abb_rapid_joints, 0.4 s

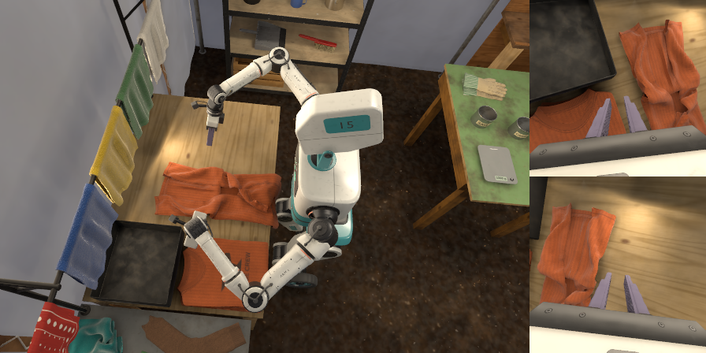R joints 106 54 -110 97 -76 66 38, 520 -238 924, 15 25 -96, 4 -97 -24, 30. L joints 67 46 -56 99 -100 92 37, 517 200 924, 15 -25 -96, -18 -96 22, 30. Torso joints 337. Base. Camera 286 632 2304, -2 -46 -89, -100 -7 6
T_ROB_R: MoveAbsJ [106.3,53.9,-110.3,96.9,-75.9,65.9,37.8], vmax, fine, tool0;
T_ROB_R: g_MoveTo 30.0;
T_ROB_L: MoveAbsJ [66.6,46.2,-55.9,98.5,-100.3,91.8,36.6], vmax, fine, tool0;
T_ROB_L: g_MoveTo 30.0;
Set_torso [336.8];
Set_base [0.0,0.0,0.0];

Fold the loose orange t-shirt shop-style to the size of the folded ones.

T_ROB_R: MoveAbsJ [104.4,48.0,-110.2,93.4,-81.3,61.2,41.1], vmax, fine, tool0;
T_ROB_R: g_MoveTo 27.0;
T_ROB_L: MoveAbsJ [67.9,40.3,-58.5,94.4,-107.8,88.5,39.0], vmax, fine, tool0;
T_ROB_L: g_MoveTo 27.0;
Set_base [-0.2,0.0,0.0];
